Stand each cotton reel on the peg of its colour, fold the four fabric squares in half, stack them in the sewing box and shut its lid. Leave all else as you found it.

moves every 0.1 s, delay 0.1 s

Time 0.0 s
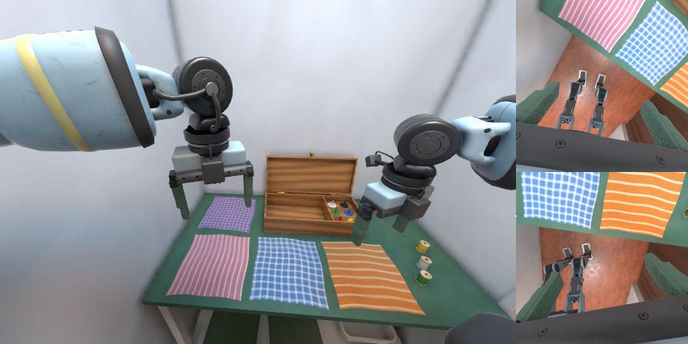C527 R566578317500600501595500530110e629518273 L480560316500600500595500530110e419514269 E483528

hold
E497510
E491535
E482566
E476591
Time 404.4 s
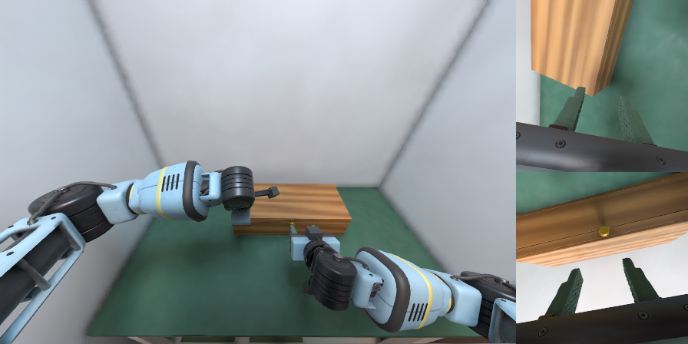C537 R535618328500553585400500500055e610601273 L489615338500591541500541409045e414569302 E500538

hold
hold
hold
hold
hold
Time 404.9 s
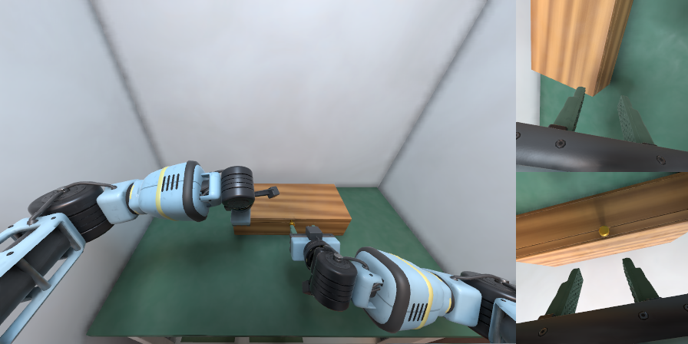C537 R535618328500553585400500500055e610601273 L489615338500591541500541409045e414569302 E500538

done
